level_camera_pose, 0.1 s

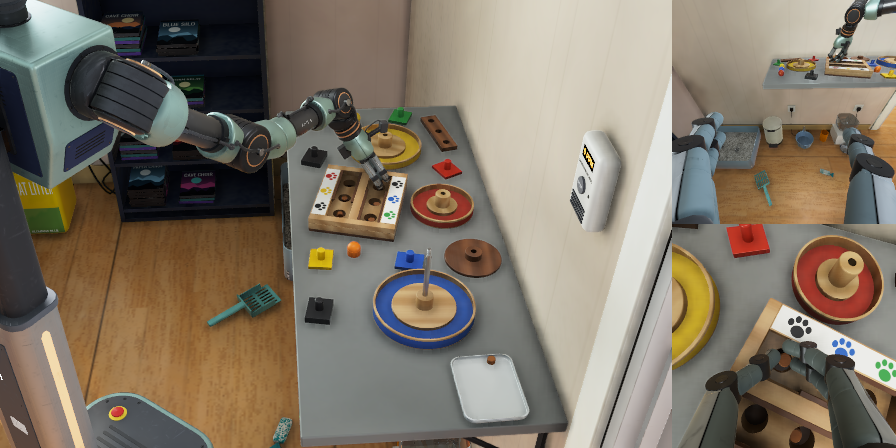R 108 1163 1614, 48 88 2, 29 -13 -95, 6, tips 0 -13 146, 12 7 146, -12 14 148. L -554 1075 1848, 94 34 10, 8 8 -99, 126, tips 0 75 145, 12 -74 147, -12 -74 147. Base. Camera 1213, 0 63 78, 100 0 0
R527791653548588502529487405006t500500500i500500500m500500500 L361769712594534510508508401126t500500500i500500500m500500500 B500500500

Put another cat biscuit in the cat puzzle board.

R527791654548588502529487405000t500504499i500501500m500494498
